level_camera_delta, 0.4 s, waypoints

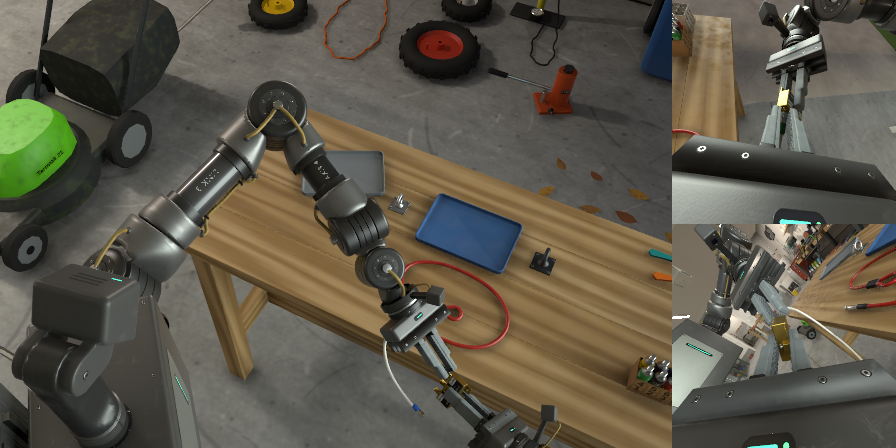R 194 1078 441, -67 0 74, 57 64 51, 16. L 177 1053 479, 54 57 -61, -75 0 -66, 11. Camera 2046, -1 80 60, 100 1 0

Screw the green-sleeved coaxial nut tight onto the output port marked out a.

R500499501500501500484 L498501498527501470515
